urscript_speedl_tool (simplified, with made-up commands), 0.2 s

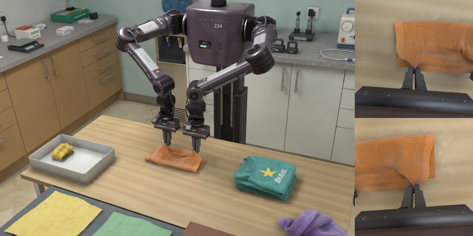R -95 939 1509, -3 100 -6, -88 0 48, 4. L 35 939 1438, -3 100 -6, -88 0 48, 4. Base. Camera 985, -2 47 88, 100 5 0

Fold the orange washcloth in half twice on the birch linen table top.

right: speedl(in_tool([-0.037, 0.001, 0.032, -0.01, -0.08, 0.00]), a=5)
right: rq_move(245)
left: speedl(in_tool([-0.040, -0.001, 0.030, 0.01, -0.09, 0.00]), a=5)
left: rq_move(246)
set_base([0.000, 0.000, 0.00])
